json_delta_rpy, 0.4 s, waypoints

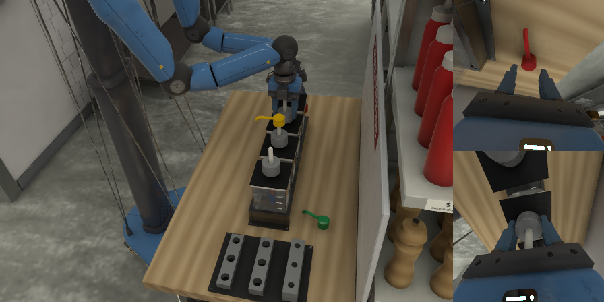R 494 -20 182, 0 0 -100, 100 -5 0, 49. L 519 258 55, 34 3 -94, -8 100 0, 46. Base. Camera 655 -1042 920, -26 71 -65, 96 26 -10

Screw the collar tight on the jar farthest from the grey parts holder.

{"right": {"position": {"x": -0.4, "y": -0.4, "z": -1.7}, "rotation": {"roll": -0.2, "pitch": -0.2, "yaw": -1.3}, "grip": 0.37}, "left": {"position": {"x": 0.0, "y": 0.0, "z": -2.0}}, "base": {"forward": 0.3, "left": 0.0, "turn_left": 0.0}}
